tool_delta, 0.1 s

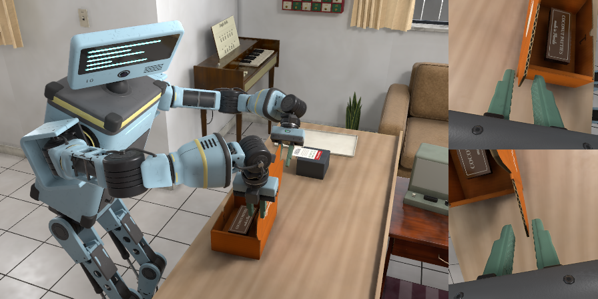R 77 724 995, 6 98 20, 95 0 -31, 22. L 187 757 1323, -23 72 -66, -94 0 33, 22. Base. Camera 935, -1 47 88, 100 2 0

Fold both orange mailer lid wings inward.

R500499518500500500500 L500502519501500499500 B500500500
